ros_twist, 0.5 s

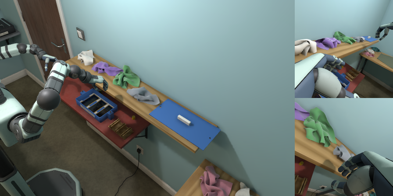R 499 -251 1236, 12 -7 -99, 92 -38 14, 21, tips 13 23 104, 17 56 105, 4 57 105, -11 58 102. L 435 176 1189, -39 -80 -46, -89 45 -1, 79, tips 12 6 104, 18 -85 105, 3 -85 105, -11 -85 102. Base. Camera -49 -1132 2116, 53 50 -69, 69 -72 1

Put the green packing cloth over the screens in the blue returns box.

right_twist: {linear: {x: 0.165, y: 0.017, z: -0.019}, angular: {x: -0.04, y: -0.09, z: -0.31}}
right_gripper: {position: 0.021}
right_thumb: {thumb_x: 0.000, thumb_y: 0.000, thumb_z: 0.000}
right_index: {index_x: 0.000, index_y: 0.000, index_z: 0.000}
right_middle: {middle_x: 0.000, middle_y: 0.000, middle_z: 0.000}
right_ring: {ring_x: 0.000, ring_y: 0.000, ring_z: 0.000}
left_twist: {linear: {x: 0.000, y: 0.001, z: 0.000}, angular: {x: 0.00, y: 0.00, z: 0.00}}
left_gripper: {position: 0.079}
left_thumb: {thumb_x: 0.000, thumb_y: 0.000, thumb_z: 0.000}
left_index: {index_x: 0.000, index_y: 0.000, index_z: 0.000}
left_middle: {middle_x: 0.000, middle_y: 0.000, middle_z: 0.000}
left_ring: {ring_x: 0.000, ring_y: 0.000, ring_z: 0.000}
cmd_vel: {linear: {x: 0.000, y: 0.000}, angular: {z: 0.000}}
